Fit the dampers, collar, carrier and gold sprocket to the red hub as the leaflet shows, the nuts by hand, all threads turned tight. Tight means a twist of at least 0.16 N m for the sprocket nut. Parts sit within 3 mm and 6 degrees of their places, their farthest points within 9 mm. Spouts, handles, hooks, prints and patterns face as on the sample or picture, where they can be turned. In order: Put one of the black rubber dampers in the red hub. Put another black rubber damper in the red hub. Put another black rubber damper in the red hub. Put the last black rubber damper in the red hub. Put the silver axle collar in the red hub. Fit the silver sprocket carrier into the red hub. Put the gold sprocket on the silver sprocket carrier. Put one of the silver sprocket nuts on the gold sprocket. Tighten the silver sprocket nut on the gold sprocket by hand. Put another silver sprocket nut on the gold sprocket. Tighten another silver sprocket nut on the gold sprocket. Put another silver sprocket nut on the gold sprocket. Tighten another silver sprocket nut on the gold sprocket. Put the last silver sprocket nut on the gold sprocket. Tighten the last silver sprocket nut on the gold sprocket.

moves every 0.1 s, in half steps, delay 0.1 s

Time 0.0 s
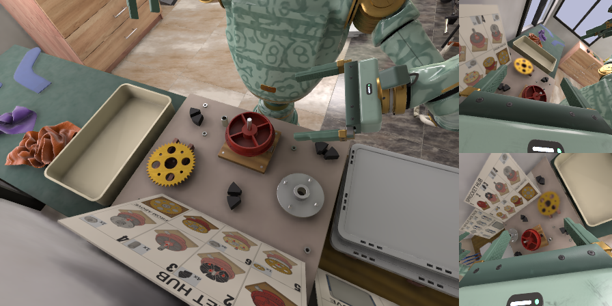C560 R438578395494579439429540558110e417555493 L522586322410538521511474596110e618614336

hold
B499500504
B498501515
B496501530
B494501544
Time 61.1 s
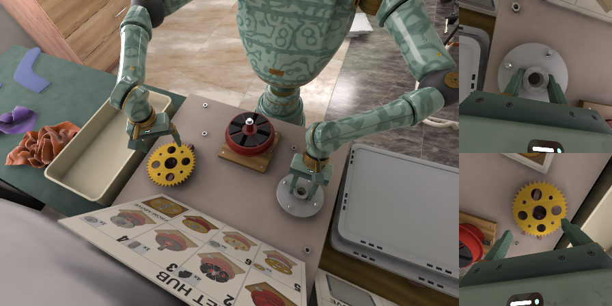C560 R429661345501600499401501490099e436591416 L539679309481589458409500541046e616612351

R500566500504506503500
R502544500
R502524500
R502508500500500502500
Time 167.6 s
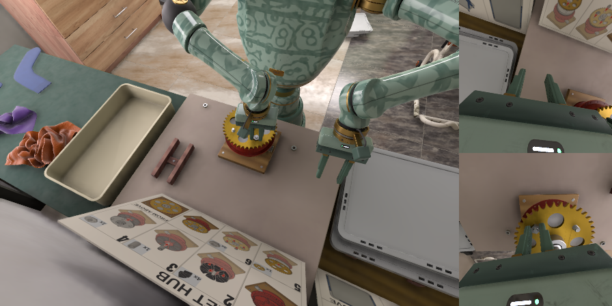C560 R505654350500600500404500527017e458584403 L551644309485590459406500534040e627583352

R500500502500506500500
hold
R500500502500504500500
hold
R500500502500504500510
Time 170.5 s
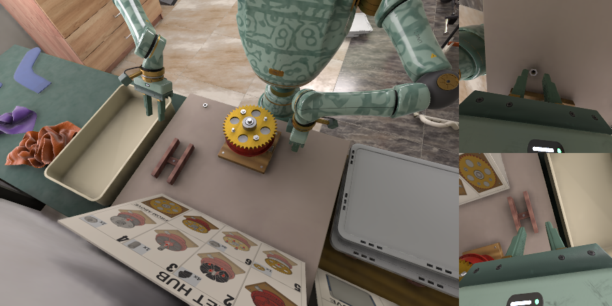C560 R423645370478590462413499550041e411580456 L543680355500600500462500407030e612612350

hold
hold
hold
L497506504500488502500
L497514506500476502500
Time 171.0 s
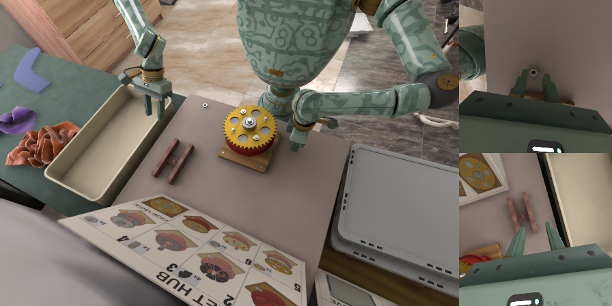C560 R423645369477590462413499550041e411580456 L542681356500600500465500406030e612612350

L496518507500468500500
L495518505500466500500
L497520504500476500500
L499520504500486500500
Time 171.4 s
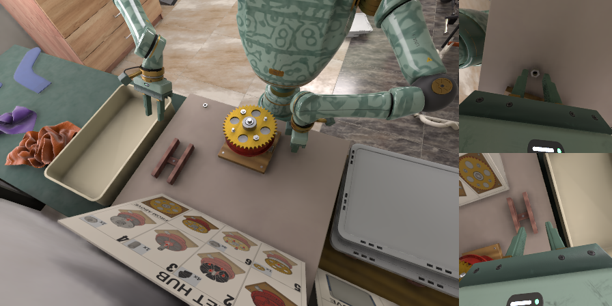C560 R423645369477590462413499550041e411580456 L542685357500600500487500401030e612617351

L500518502
L500516502
L500510502
L500506502500500500470
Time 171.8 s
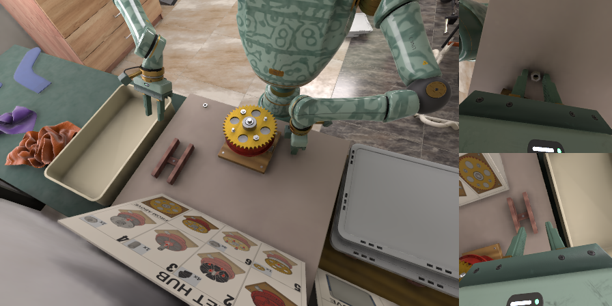C560 R423644370477590462413499550041e411580456 L542688357500600500489500401030e611618352

hold
hold
hold
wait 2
L500484498
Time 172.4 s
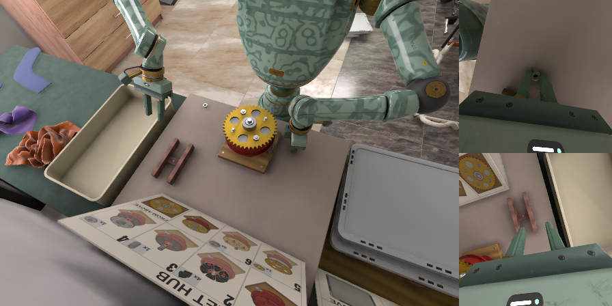C560 R423645370477590462413499550041e411580456 L542688357500600500489500401018e611619352

L500456498
L500420500
L500398502
L489384506
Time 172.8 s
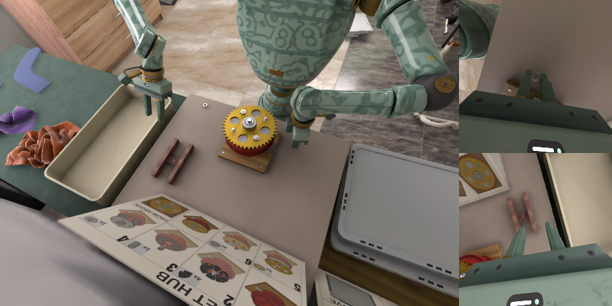C560 R423645369477590462413499550041e411580456 L541673357500600499489499401018e612611350

L471382511e465436479
L443394521e433442479
L419412529
L406432534
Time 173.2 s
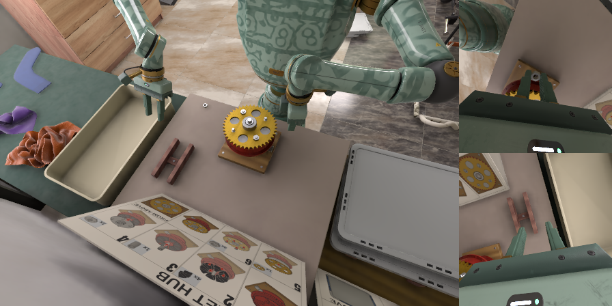C560 R423645369477590462413499550041e411580456 L527649362500600500489500401018e600599346

L405452536500498500500
L421482529
L445508522
L471522513
